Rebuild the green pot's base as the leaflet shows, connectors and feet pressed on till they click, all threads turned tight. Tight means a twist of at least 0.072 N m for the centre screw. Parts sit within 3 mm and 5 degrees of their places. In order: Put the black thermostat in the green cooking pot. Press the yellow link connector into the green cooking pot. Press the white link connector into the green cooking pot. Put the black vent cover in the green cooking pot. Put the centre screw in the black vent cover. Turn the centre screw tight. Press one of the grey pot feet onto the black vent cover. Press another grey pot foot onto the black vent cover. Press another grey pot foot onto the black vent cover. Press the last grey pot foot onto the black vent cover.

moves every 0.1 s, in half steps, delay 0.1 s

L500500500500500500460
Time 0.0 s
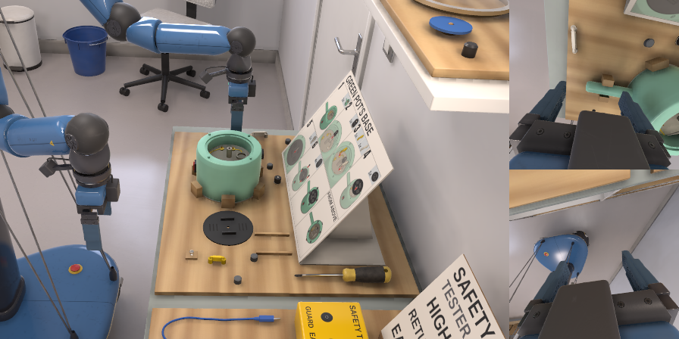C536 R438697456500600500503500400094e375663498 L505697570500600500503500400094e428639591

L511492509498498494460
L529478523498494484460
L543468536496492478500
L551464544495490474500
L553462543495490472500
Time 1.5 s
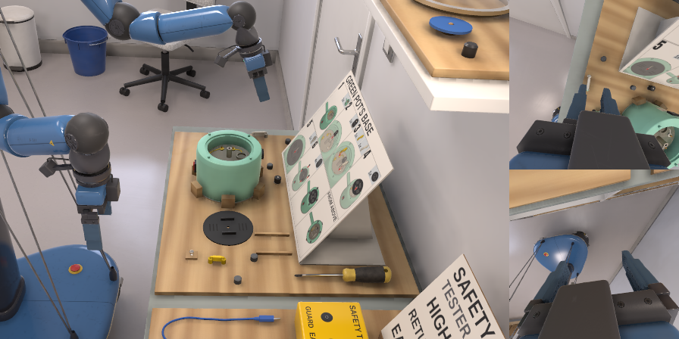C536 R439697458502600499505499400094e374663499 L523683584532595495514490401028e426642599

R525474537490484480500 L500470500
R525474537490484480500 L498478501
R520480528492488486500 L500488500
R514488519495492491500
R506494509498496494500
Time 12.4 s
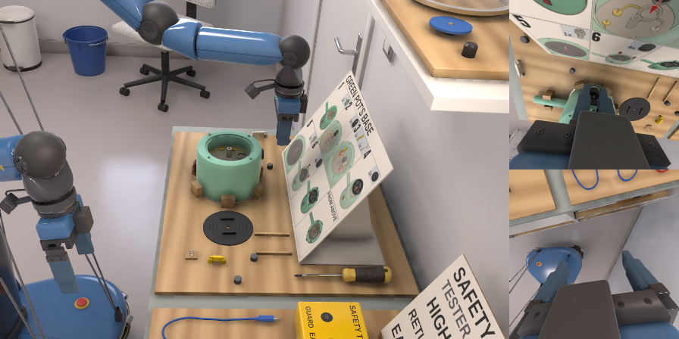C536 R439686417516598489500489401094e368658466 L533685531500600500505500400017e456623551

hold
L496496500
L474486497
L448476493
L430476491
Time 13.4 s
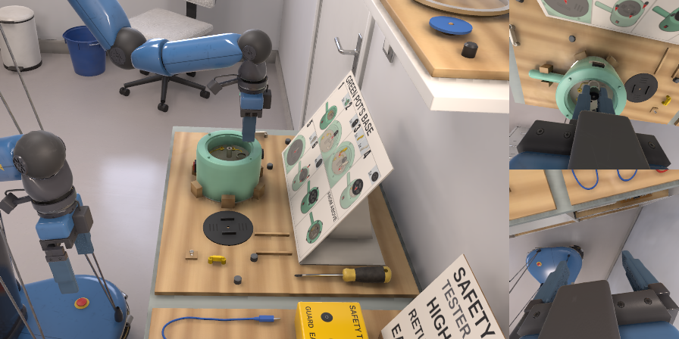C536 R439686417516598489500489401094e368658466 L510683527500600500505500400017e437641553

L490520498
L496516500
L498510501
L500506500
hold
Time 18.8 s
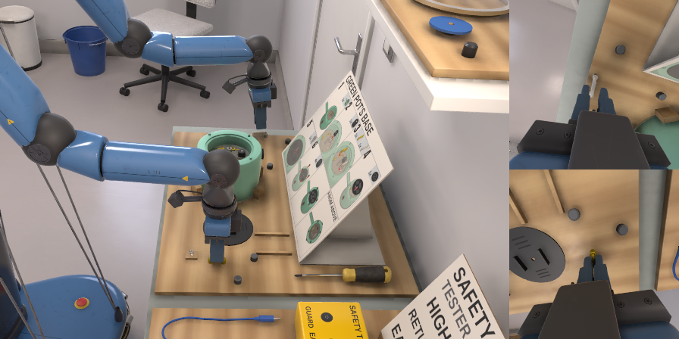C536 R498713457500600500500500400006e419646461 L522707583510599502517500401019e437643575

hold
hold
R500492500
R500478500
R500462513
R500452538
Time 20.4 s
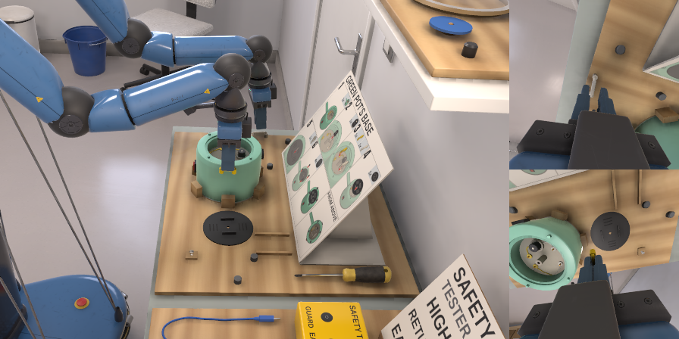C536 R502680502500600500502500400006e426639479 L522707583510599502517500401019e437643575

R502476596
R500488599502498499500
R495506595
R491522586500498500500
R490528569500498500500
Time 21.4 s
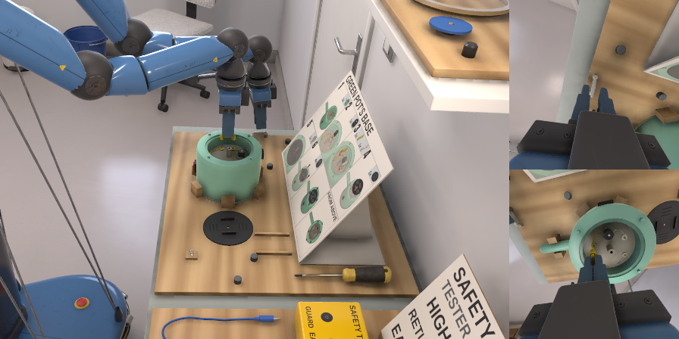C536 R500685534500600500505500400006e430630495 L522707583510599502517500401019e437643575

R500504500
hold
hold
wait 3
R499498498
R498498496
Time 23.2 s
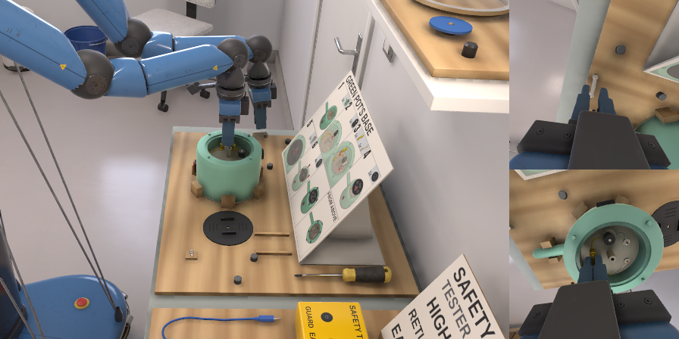C536 R500691534500600498505498400006e430629496 L522707583510599502517500401019e437643575

hold
R500514500
R499522498
R499524498
R499520498 L503502501
R499510498
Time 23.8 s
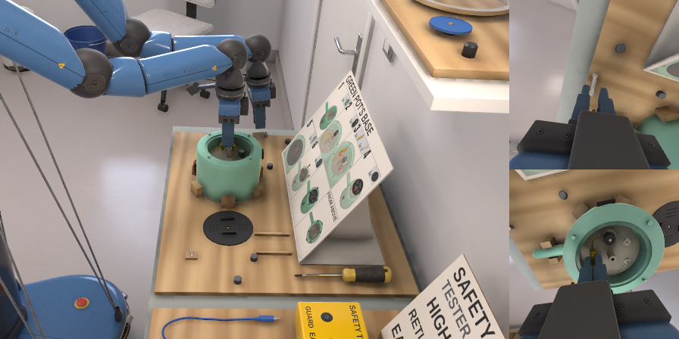C536 R500691534501600498505498400006e431629496 L521706583511599502517500401019e437643575

R499498498
R499496498
hold
hold
L497518499
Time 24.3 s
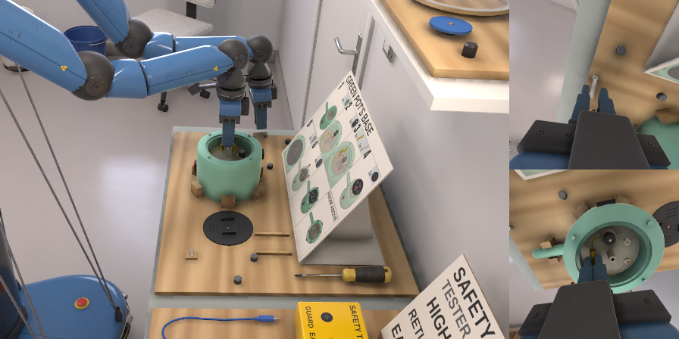C536 R500691534500600498505498400006e430630496 L522707584510599502517500401019e437643575

R500496500 L498538501
L498536501
L500522500
hold
hold
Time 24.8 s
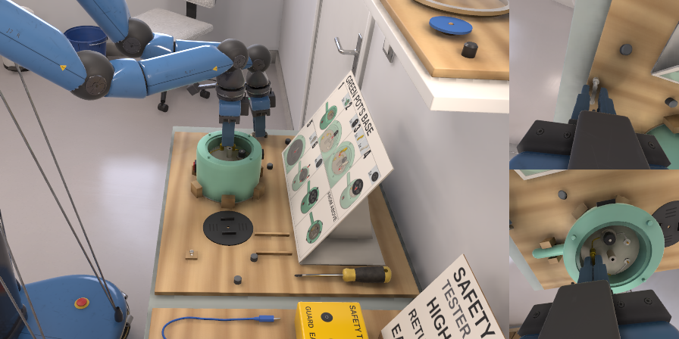C536 R500691534500600498505498400006e430630496 L522714584510599502517500401019e437643575

R498496501500500500510 L497498499500500500482
R498496501500500500507
hold
hold
hold
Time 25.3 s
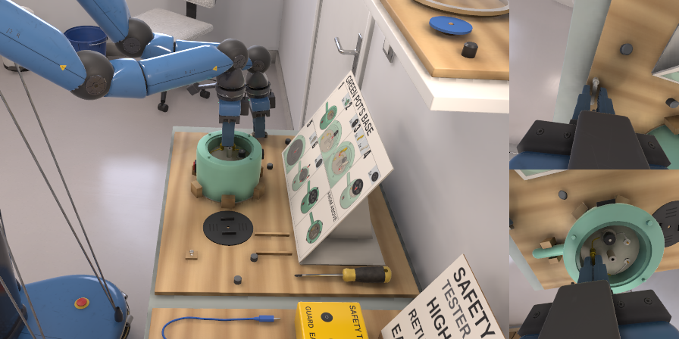C536 R500690534500600498505498400013e430629496 L522714583510599502517500401006e437643575

hold
R499496498 L500496500
R499474498 L500484500
R499454494 L498470496
R498456468501506497500 L491456476499502498500
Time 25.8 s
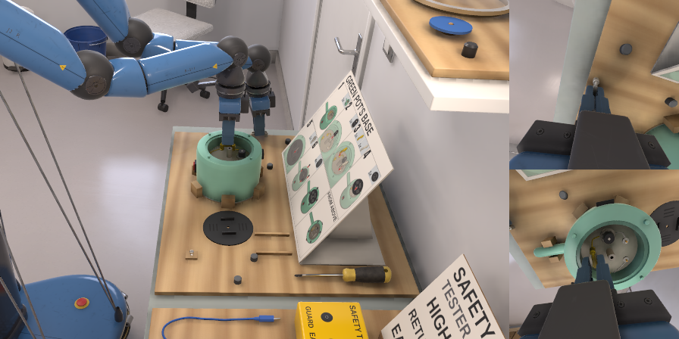C536 R500685533500600498505498400013e430630495 L522711583510599502517500401006e437643575

R498468439500512496500 L481446454499504498500
R498476415501518493500 L475438437500504500500
R499478402502520490500 L473432427498506501500
R499480397502520490500 L473432422498506501500
R498480400500518491500 L474434424500504500500
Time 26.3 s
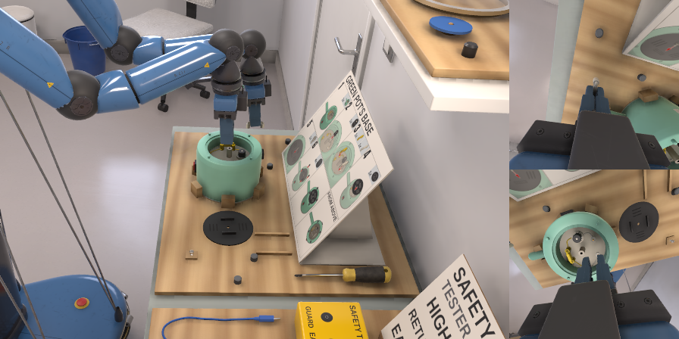C536 R500678511508600499489500401013e423640483 L515694566512599501512499401006e430647569

R497478402502518490500 L476436423501504502500
R497478402502520490500 L475440421501506502500
R498480406503520492500 L474450415
R500482414505518491500 L472462407501504502500
R498486435503512492500 L473482402501504502500
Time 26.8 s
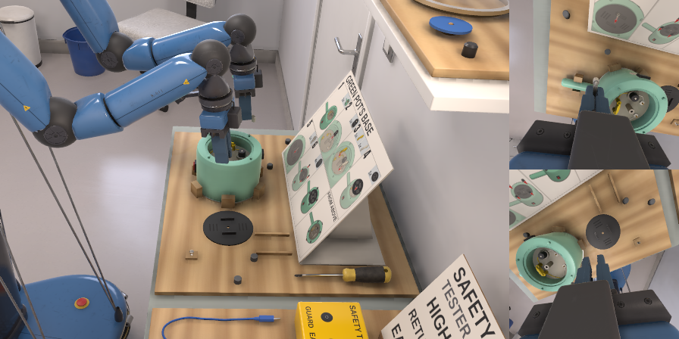C536 R499672485517599501471505404013e417646471 L508679544511599501508501400006e428647560

R500492456502508495500 L474502402
R499496478 L475518408498504501500
R500498496 L478526418
L483524440498502501500
L489516461
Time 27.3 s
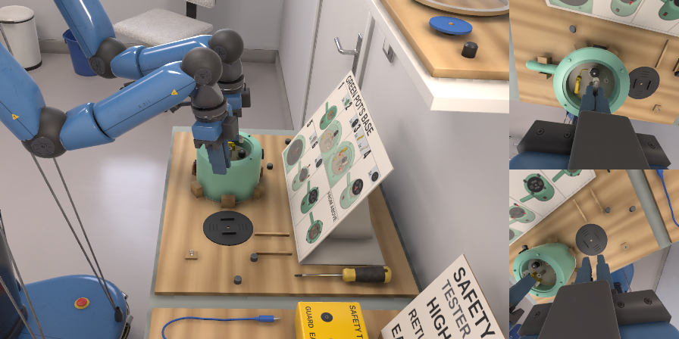C536 R499671479519598501468507405013e416647469 L502683522511599501505501400006e426647552

L493514481
L497514493
L499510498
L500506500
hold
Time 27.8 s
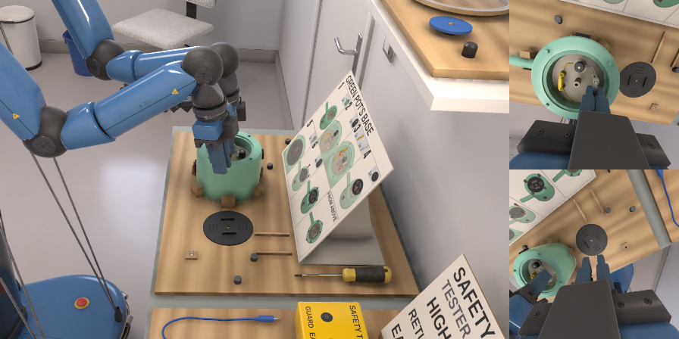C536 R499671479519598501468507405013e416647469 L501686518510599501505500400006e425648551

hold
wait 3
L499498503
hold
hold
hold
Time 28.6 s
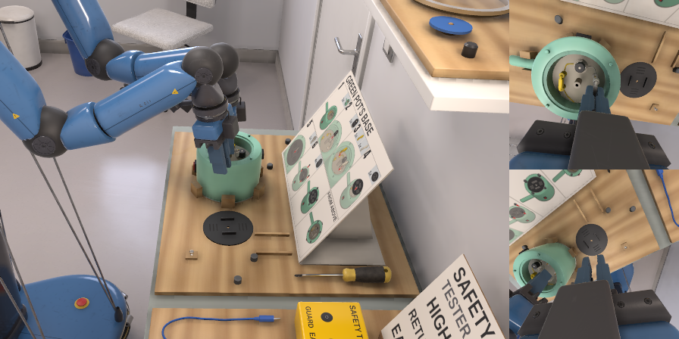C536 R499671479519598501468507405013e416647469 L501686519511599501505500400006e425648552

L498514501
L498528501
L498528501502500499500
L500518500
L500510500
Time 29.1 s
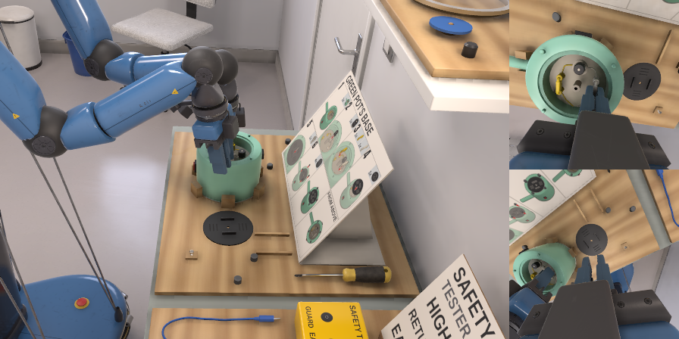C536 R499671479519598501468507405013e416647469 L501692519511599502505501400006e424648552

hold
hold
L500512500
L500522500
L501524502
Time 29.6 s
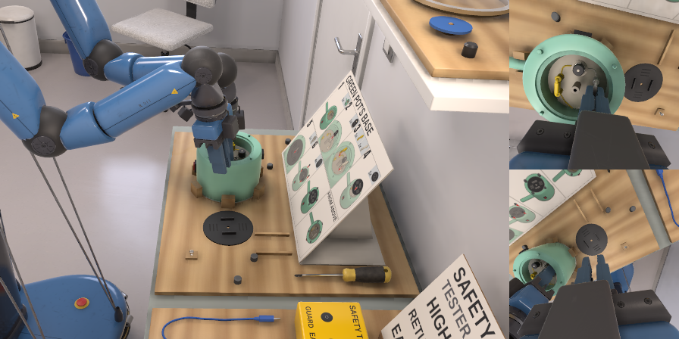C536 R499671479519598501468507405013e416647469 L501692519511599502505501400006e424648552

L501520502
L500510500
L498498501
L498496501
hold
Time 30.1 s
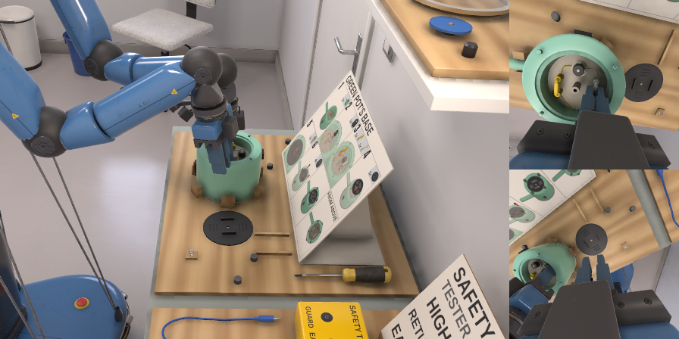C536 R499671479519598501468507405013e416647469 L501692519510599501505501400006e424649552

hold
hold
hold
hold
L500496500500500500510
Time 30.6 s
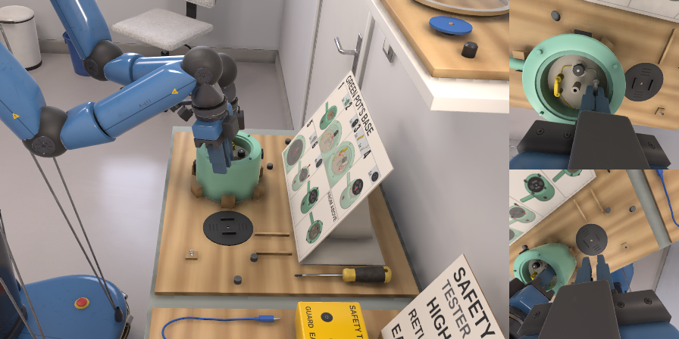C536 R499671479519598501468507405013e416647469 L501692519511599501505501400006e424648552

L500496500500500500507
hold
hold
hold
hold
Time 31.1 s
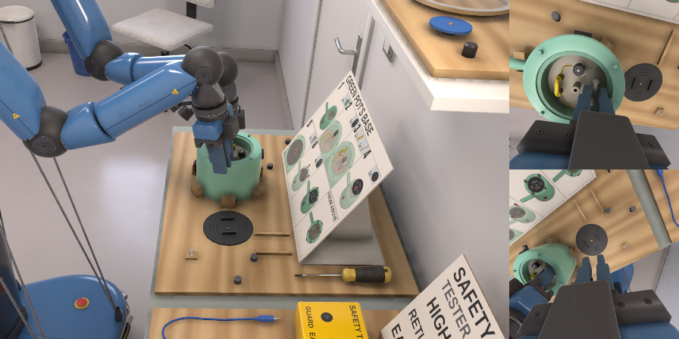C536 R499671479519598501468507405013e416647469 L501691519511599501505501400013e424648552

R503512501499498503540 L500490500
R504538505498488505540 L500466500
R509562509497480508540 L507450510
R509576511496474511540 L524458533499500498500
R510582513494472511532 L539470557499500498512
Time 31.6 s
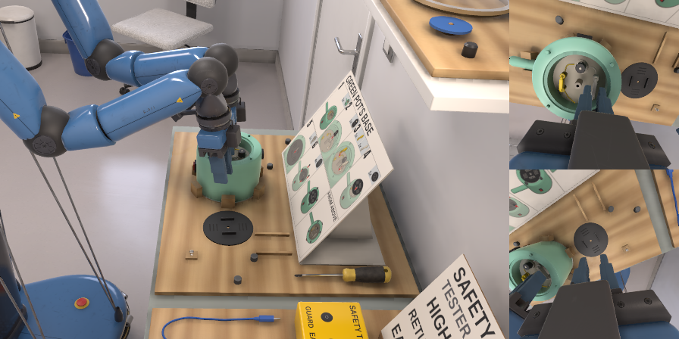C536 R500681481514599501478504402037e417646469 L502684520511599501505501400013e426647552

R510586513495470513500 L552478575498498496500
R512584512497470512500 L558488588499498494500
R510578513498474510500 L557500590501500493500
R507566510500478509500 L554512589500500491500
R505546506501484506500 L552524588500500491500
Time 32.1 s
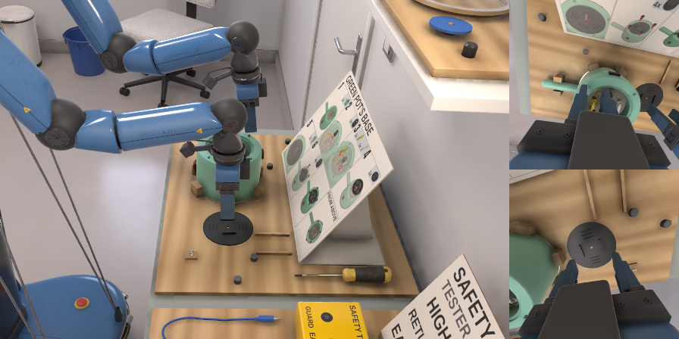C536 R503705484501600500506500400062e424642471 L518681545517599500506499400025e433645560

R503526503499490503500 L550538585501500488500
R501510502 L549548579503500488500
L549556572503500488500
L552560569501500488500
L553564566501500488500
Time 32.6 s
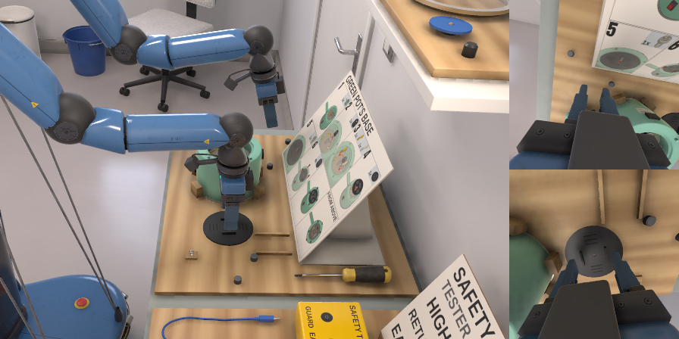C536 R504709484499600499511499401062e425641472 L531693564525597501506500400025e438643568

L553560562502500486500
L546552552501500488500
L535536537501500493500
L523522520502500495500
L510510507
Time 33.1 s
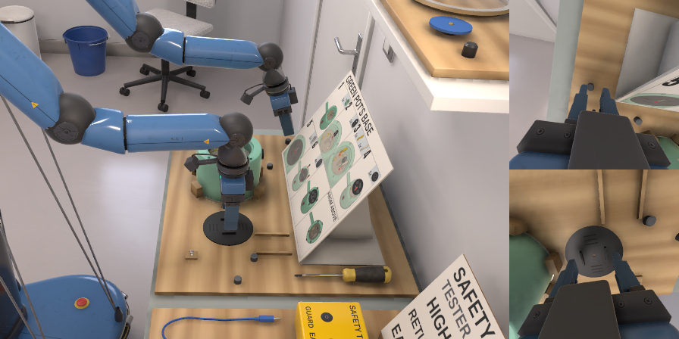C536 R504709485500600499511499401062e425641472 L544707578533594502505500400025e446636573

hold
hold
hold
hold
hold
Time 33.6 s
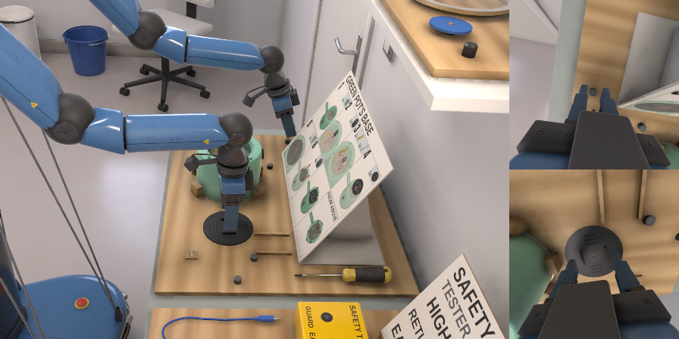C536 R504709484500600499511499401062e425641472 L544708578534594502505501400025e446636573

L502500499
hold
hold
hold
R497518499
R496534500502500499500
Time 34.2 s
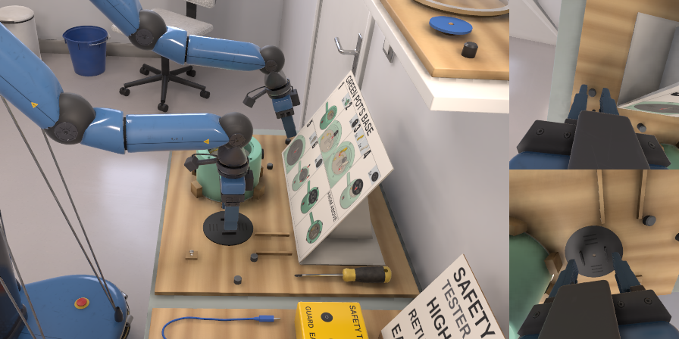C536 R504710484500600499511499401062e426641472 L544708578534594502505501400025e446636573

R497532499
R500522500500500500460
R500510500500500500460
R498502501500500500460
hold
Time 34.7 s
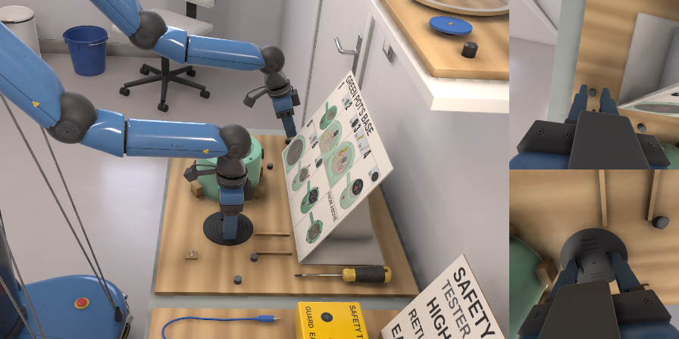C536 R503716484500600500511500401058e426640472 L544708578534594502505501400025e446636573

R498498501500500500460
R500500500500500500490
R500496500500500500490
R500480500500500500490
R499460498500496500500
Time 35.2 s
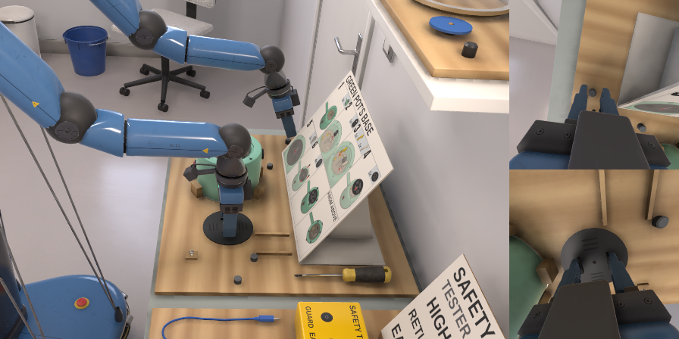C536 R503714484500600500511500401051e426641472 L544708578534594502505501400025e446636573

R499438489498480496500
R501420484497460495500
R501408493496444495500
R501402511496434495500
R501408535496430500500
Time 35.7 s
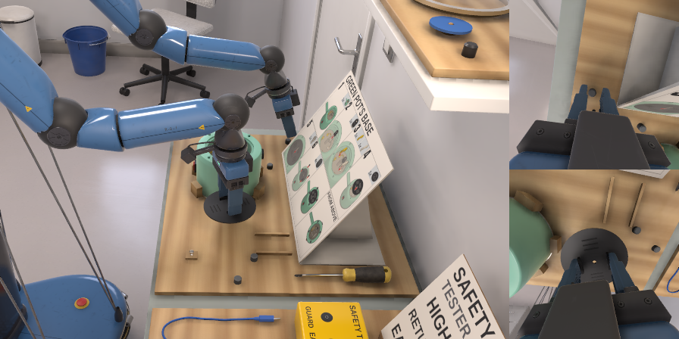C536 R504692483505600499549497413051e422643471 L544708578534594502505501400025e446636573

R502418556497430503500
R500432581498430505500
R498452596500432504500
R496476605501434506500
R492496607501436506500
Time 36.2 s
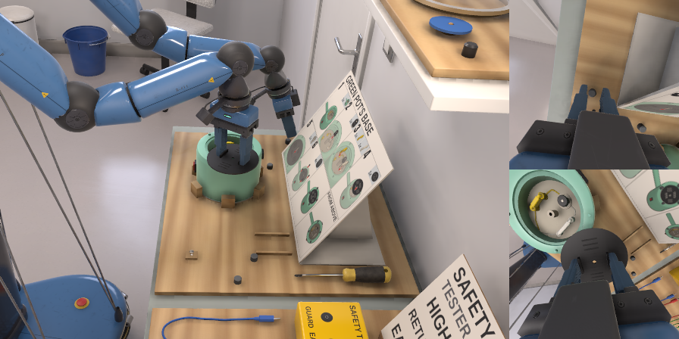C536 R503677509500600500594500466051e429636482 L544708578534594502505501400025e446636573

R491516599502442504500
R490528588503448501500
R492530563502460499500
R494526536501474497500
R497520517501488497500
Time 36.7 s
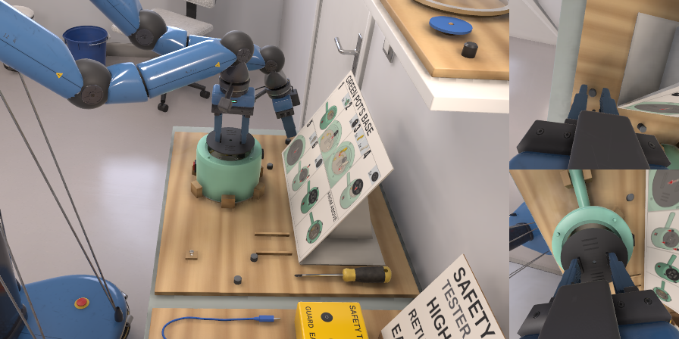C536 R502684526500600500600500504051e430632491 L544708578534594502505501400025e446636573

R500514504
R499510498
R499506498
hold
hold
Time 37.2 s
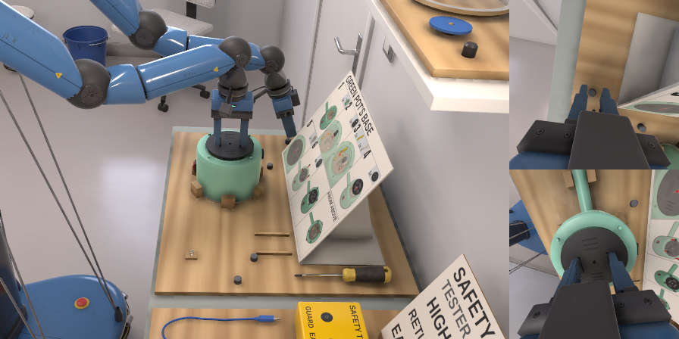C536 R502686526500600500600500504051e430632491 L544708578534594502505501400025e446636573

hold
R500502500
R497506499
R497510499
R500512500
R500508500
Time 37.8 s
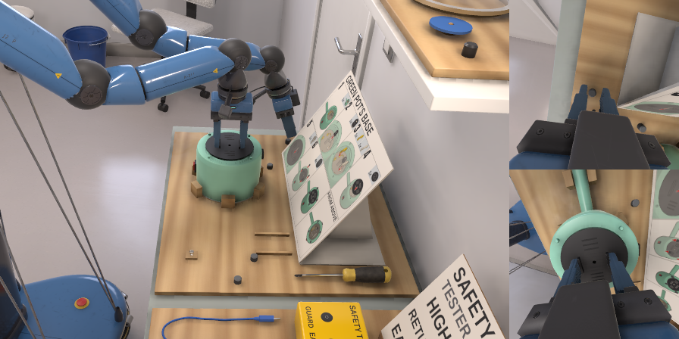C536 R501688526500600500600500504051e430632491 L544708578534594502505501400025e446636573

hold
hold
R500502500500500500510
R500502500500500500509
hold
hold
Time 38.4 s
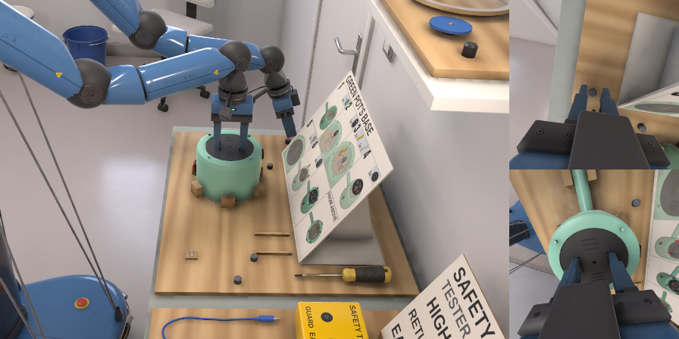C536 R502688526500600500600500504053e430632491 L544708578534594502505501400025e446636573

hold
hold
R500492500
R500478500
R496468482500502500500
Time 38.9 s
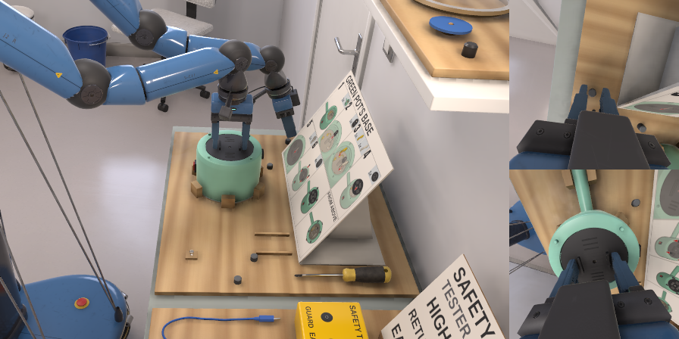C536 R502685526500600500600500504060e430632491 L544708578534594502505501400025e446636573

R487466449499508498500
R482476418497516499460
R477488398498520501460
R476506390500522500460
R475524393501524502500
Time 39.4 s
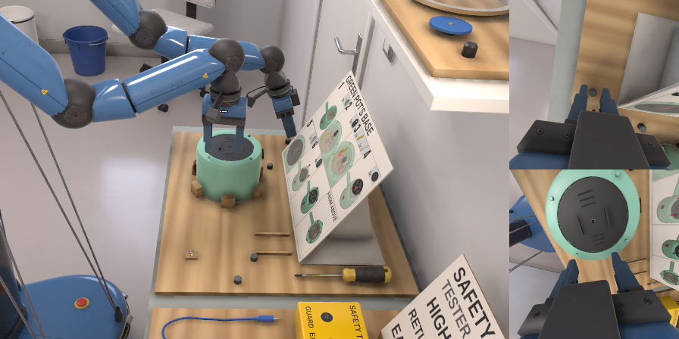C536 R497682505501600500599499490051e422641480 L544708578534594502505501400025e446636573

R475540399499524503468
R476552405498522501500
R475560408498522501500
R476562410500522500500
R477560412500522500500
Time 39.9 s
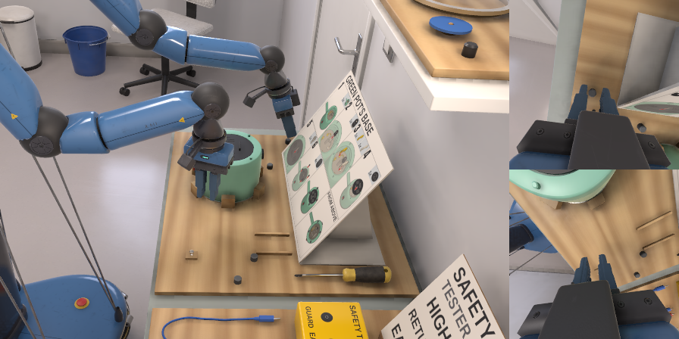C536 R490696478499600500595501469019e411649468 L544708578534594502505500400025e446636573

R477554412500522500500
R478542424499518498500
R483528444499514498500
R491514467500508500500
hold
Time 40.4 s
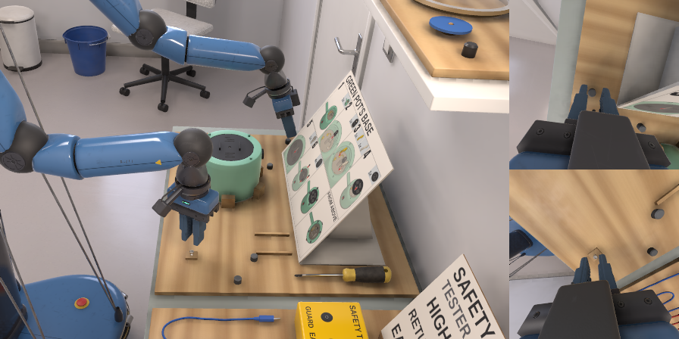C536 R485706461500600501589500455019e405652462 L544708578534594502505501400025e446636573

hold
hold
hold
R497520499
R497538497
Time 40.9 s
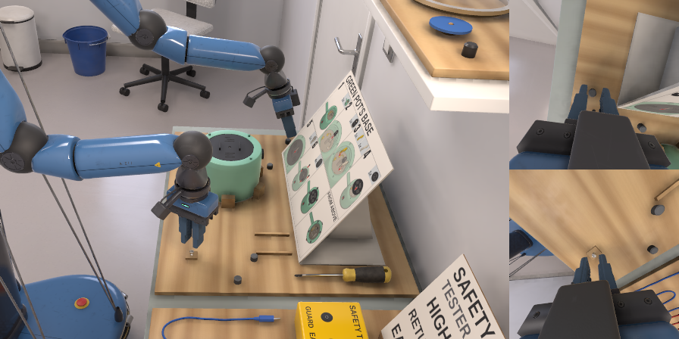C536 R484709461499600500589501455019e405652462 L544708578534594502505501400025e446636573

R497534497
R499520498499502498482
R500510500
hold
hold
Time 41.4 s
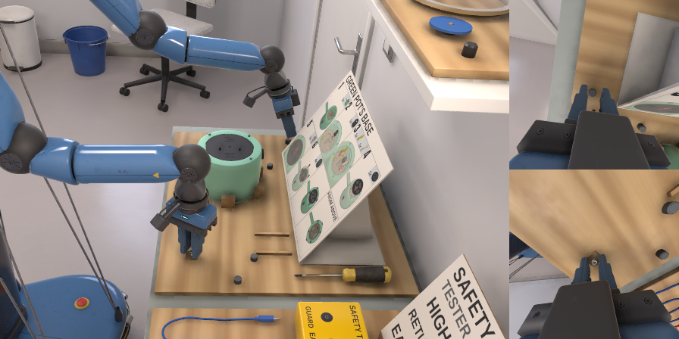C536 R484713460500600500589500454010e404652462 L544708578534594502505501400025e446636573

hold
hold
R500496500
R500484500
R500470504500494500500
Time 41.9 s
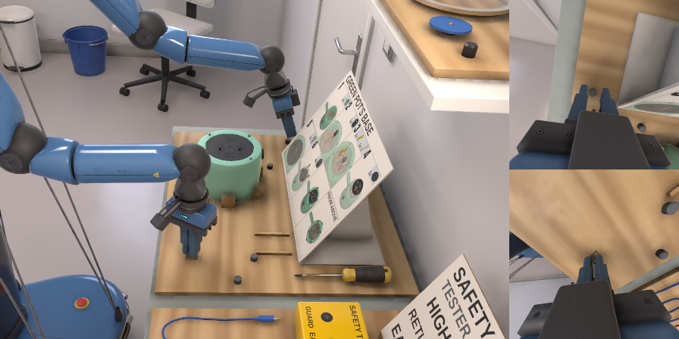C536 R484712460500600500589500454008e404652462 L544708578534594502505501400025e446636573

R506458528500472500500
R514448553498450501500
R518444569497434499500
R522442576497426499500
R521442579498424501500
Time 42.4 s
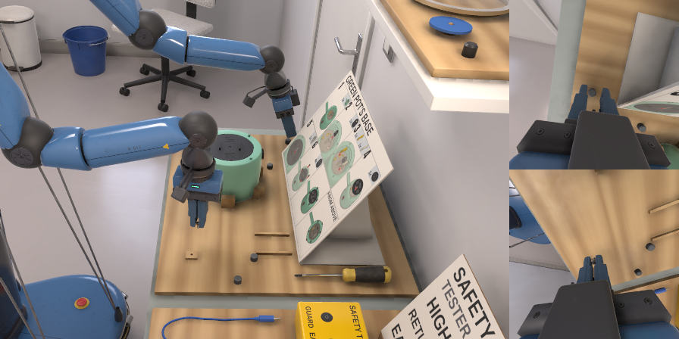C536 R489696476501600498600499508008e409651467 L544708578534594502505501400025e446636573

R521440579498422501500
R521444579498422501500
R521446579498424501500
R520452581499424503500
R519460584499424503500
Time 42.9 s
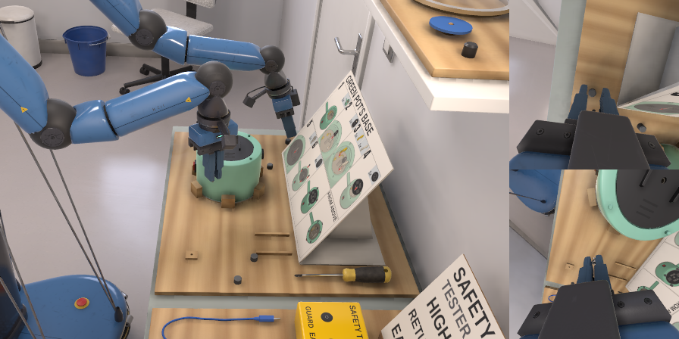C536 R495682498501600497568501573008e419644476 L544708578534594502505501400025e446636573

R521470587501422502500
R521482587501424502500
R519498588503426501500
R518508586503432501500
R513512567503448501500
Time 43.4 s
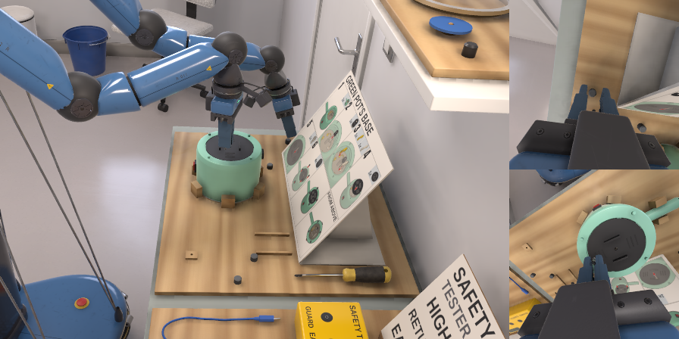C536 R501680522500600499507501600008e428635488 L544708578534594502505501400025e446636573

R509512544503464501500
R506514522502482499500
R501512506
R499510498
R499506498
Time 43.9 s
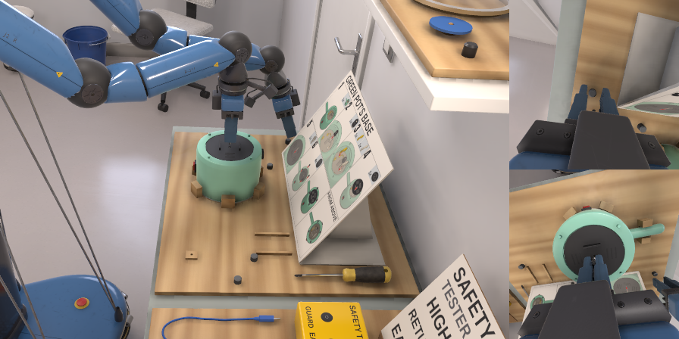C536 R502684526500600500495500600008e430632491 L544708578534594502505501400025e446636573

hold
hold
hold
R498502501
R498506501
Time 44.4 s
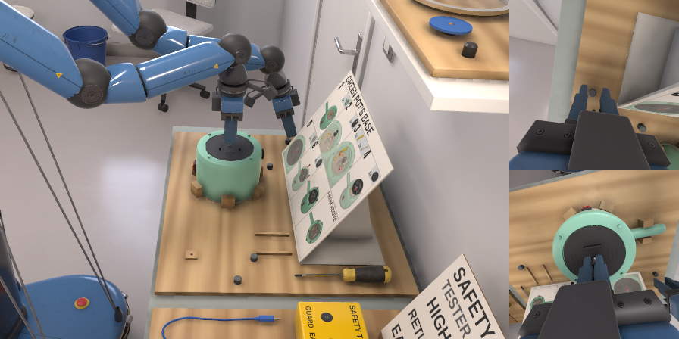C536 R501684526500600500495500600008e430632491 L544708578534594502505501400025e446636573

R500508500
R500510500
R500510500
R500510500
R500506500
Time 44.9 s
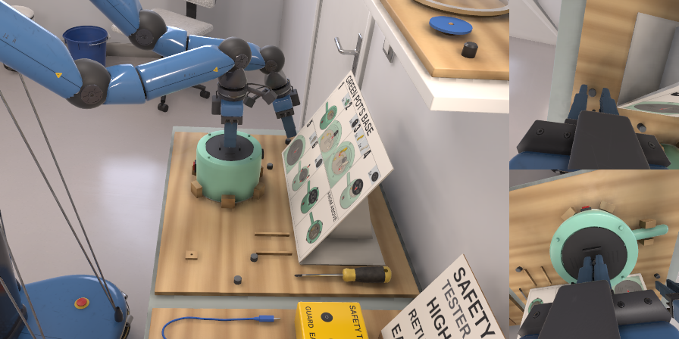C536 R502687526500600499495501600008e430632491 L544708578534594502505501400025e446636573

hold
hold
R500502500500516500500
R500504500500538500500
R500504500502568499500
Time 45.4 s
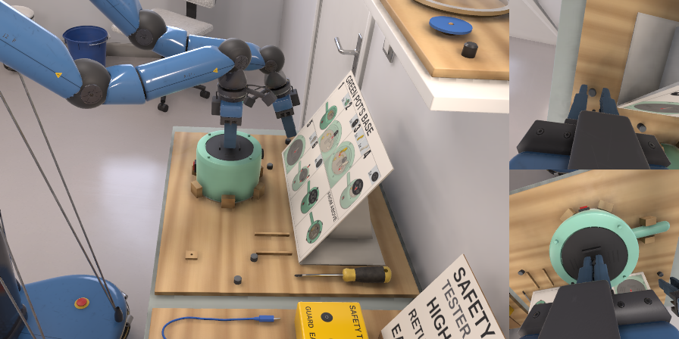C536 R502687526500600499509501600008e430632491 L544708578534594502505501400025e446636573

R500504500502596499500
R500504500501608502500 L500500500
R500504500501612502500
R500504500500612500500
R500504500500612500500
